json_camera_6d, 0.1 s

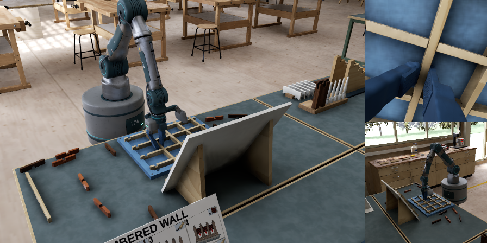R -104 112 1507, 2 88 48, 84 -27 46, 11. Base. Camera 825, 0 -88 -47
{"arm": {"position": [-0.104, 0.112, 1.507], "rotation": [-0.536, -0.393, 0.747, 0.844, -0.272, 0.462], "gripper": 0.011}, "base": [0.000, 0.000, 0.000]}

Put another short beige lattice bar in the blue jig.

{"arm": {"position": [-0.104, 0.112, 1.508], "rotation": [-0.535, -0.395, 0.747, 0.845, -0.272, 0.461], "gripper": 0.026}, "base": [0.000, 0.000, 0.000]}
